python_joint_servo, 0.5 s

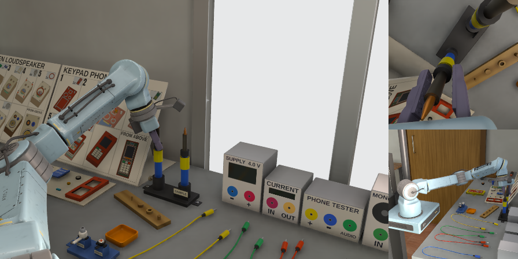R joints -57 93 -118 77 50 121 161, 653 224 146, 26 -25 -93, -67 -74 1, 30. Torso joints 500. Camera -170 -381 568, 80 48 -35, 52 -85 2
arm.servo_j([-0.988, 1.630, -2.068, 1.343, 0.873, 2.109, 2.814])
arm.gripper.move(0.030)
torso.move(0.500)

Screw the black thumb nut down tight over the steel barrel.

arm.servo_j([-1.020, 1.561, -1.945, 1.483, 1.075, 1.948, 2.181])
torso.move(0.498)
